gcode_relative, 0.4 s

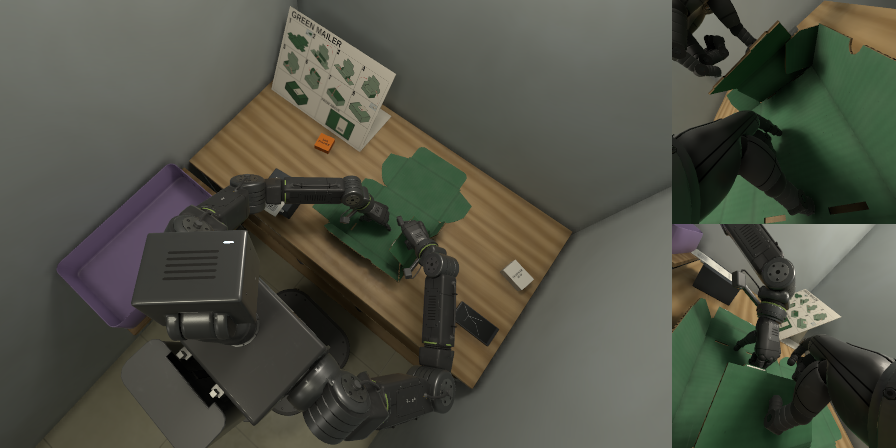R 516 -56 126, 13 30 -95, 36 87 33, 29, tips 13 11 90, 13 68 91, 5 37 62, -9 34 56, -18 33 50. L 510 33 31, 1 -1 -100, -41 91 -1, 61, tips 12 12 102, 13 -87 104, 5 -37 63, -8 -34 56, -18 -32 50. Base. Camera 131 -141 1223, 23 22 -95, 70 -72 1

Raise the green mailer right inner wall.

T1 G91 G1 X8.2 Y-67.9 Z16.1 A-2.9 B1.2 C0.0 S29.5
T2 G91 G1 X0.0 Y0.0 Z0.0 A0.0 B0.0 C0.0 S46.2
